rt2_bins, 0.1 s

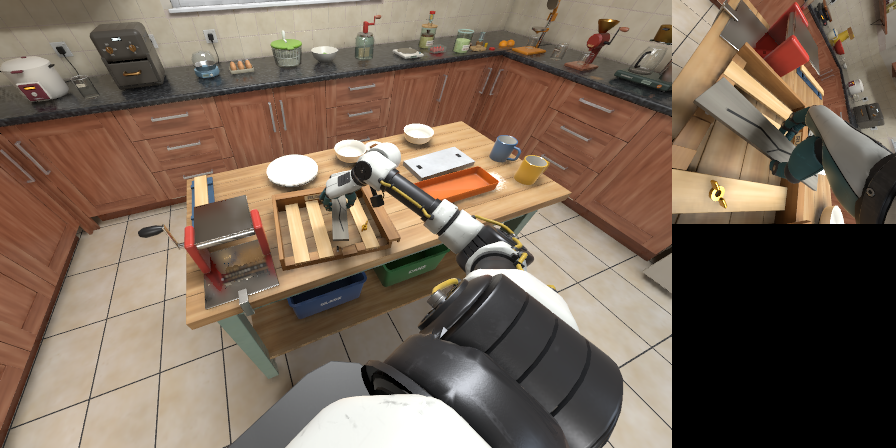R 475 -440 111, 22 -19 -96, 64 77 0, 40, tips 15 19 124, 24 73 126, 6 74 125, -10 42 56, -22 42 51. Base. Head -41 48. Camera 50 -59 656, 51 -44 -74, -66 -75 0

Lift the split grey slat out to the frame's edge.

0 136 126 128 128 128 110 188 128 128 128 128 128 128 128 128 128 128 128 128 128 128 128 128 128 128 128 128
